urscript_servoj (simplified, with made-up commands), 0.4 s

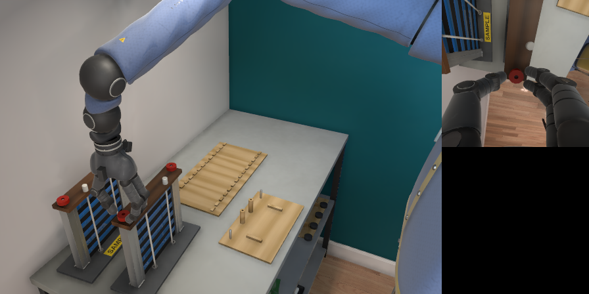R joints 107 5 -120 87 -63 18 -16, 791 107 283, 0 -1 -100, -99 -15 0, 35, tips 0 -29 177, 15 28 178, -15 28 178. Torso joints 866. Base. Camera 218 637 907, 41 -75 -52, -88 -47 -2
servoj([1.8645, 0.0794, -2.0888, 1.5269, -1.0984, 0.3096, -0.2798])
rq_move(197)
set_thumb([0.000, -0.029, 0.177])
set_index([0.015, 0.028, 0.178])
set_middle([-0.015, 0.028, 0.178])
set_torso([0.866])
set_base([0.000, 0.000, 0.0000])

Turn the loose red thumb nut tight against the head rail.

servoj([1.9491, 0.0329, -2.2241, 1.5576, -0.9379, 0.3801, -1.0566])
set_thumb([0.000, -0.030, 0.177])
